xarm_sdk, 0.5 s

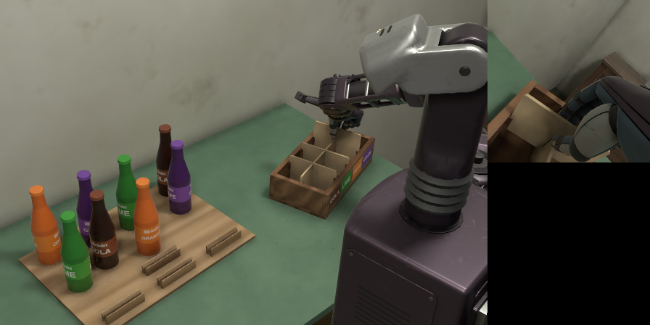R 523 -557 100, 14 -9 -99, 15 -98 11, 15, tips 13 26 104, 20 53 105, 5 53 105, -8 32 53, -18 33 48. Base. Camera -159 553 915, 54 -62 -58, -75 -67 1
arm.set_servo_cartesian([522.6, -557.5, 100.1, 173.5, -6.8, 9.6])
arm.set_gripper_position(158)
arm.move_thumb(12.9, 25.6, 104.2)
arm.move_index(19.9, 53.0, 105.5)
arm.move_middle(5.3, 53.4, 104.8)
arm.move_ring(-7.9, 32.1, 53.0)
arm.move_little(-17.7, 32.6, 48.5)
base.move(0.0, 0.0, 0.0)

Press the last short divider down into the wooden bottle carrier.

arm.set_servo_cartesian([523.0, -558.2, 116.5, 172.9, -6.6, 9.7])
arm.set_gripper_position(153)
arm.move_thumb(13.0, 26.2, 104.2)
arm.move_index(19.6, 52.5, 105.4)
arm.move_middle(5.2, 52.9, 104.7)
arm.move_ring(-8.7, 33.0, 54.8)
arm.move_little(-17.7, 32.7, 49.8)
